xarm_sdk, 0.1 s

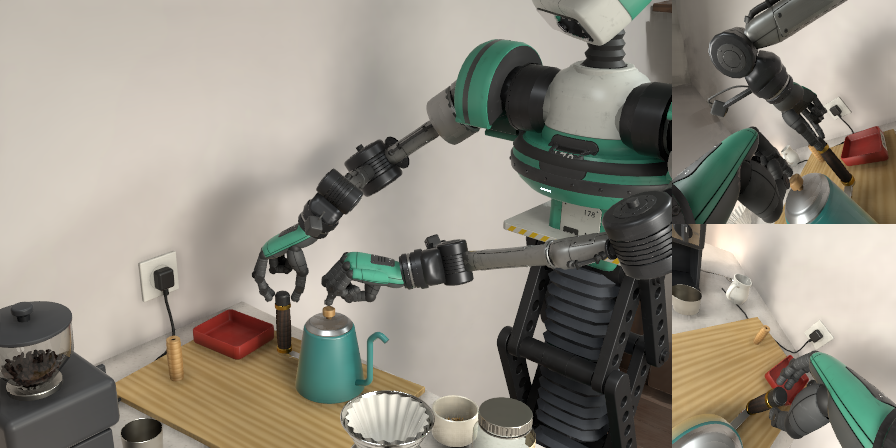R 457 -328 162, 0 1 -100, 53 -85 0, 32, tips 15 24 124, 24 71 125, 6 72 125, -10 40 66, -21 39 59. L 441 -219 181, 44 -48 -76, -52 56 -65, 0, tips 21 -44 80, 17 -48 125, 6 -44 75, -10 -40 66, -22 -39 60. Base. Camera 1292 697 811, -64 -68 -37, -72 69 -1
right.set_servo_cartesian([457.3, -328.2, 161.8, -179.8, -0.3, 32.1])
right.set_gripper_position(285)
right.move_thumb(15.5, 24.2, 124.1)
right.move_index(23.7, 70.7, 125.4)
right.move_middle(6.4, 72.1, 125.2)
right.move_ring(-9.8, 40.1, 65.9)
right.move_little(-21.4, 39.4, 59.3)
left.set_servo_cartesian([441.2, -218.8, 180.8, -139.8, 0.0, -137.5])
left.set_gripper_position(0)
left.move_thumb(20.9, -44.2, 80.2)
left.move_index(17.2, -47.8, 124.5)
left.move_middle(6.1, -43.5, 74.6)
left.move_ring(-10.2, -39.9, 66.4)
left.move_little(-22.4, -39.0, 59.7)
base.move(0.0, 0.0, 0.0)

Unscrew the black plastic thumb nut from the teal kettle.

right.set_servo_cartesian([457.8, -328.3, 160.5, -179.9, -0.4, 32.1])
right.set_gripper_position(275)
right.move_thumb(14.5, 22.8, 124.5)
right.move_index(23.6, 70.3, 125.3)
right.move_middle(6.5, 71.2, 125.4)
right.move_ring(-10.3, 40.1, 66.3)
right.move_little(-21.4, 38.9, 59.7)
left.set_servo_cartesian([441.3, -218.9, 177.9, -139.7, 0.0, -137.5])
left.move_thumb(21.2, -44.6, 79.8)
left.move_index(16.8, -47.6, 124.7)
left.move_middle(6.1, -43.4, 75.1)
left.move_ring(-10.1, -39.9, 67.1)
left.move_little(-22.5, -38.8, 59.2)
base.move(-0.1, 0.1, 0.0)
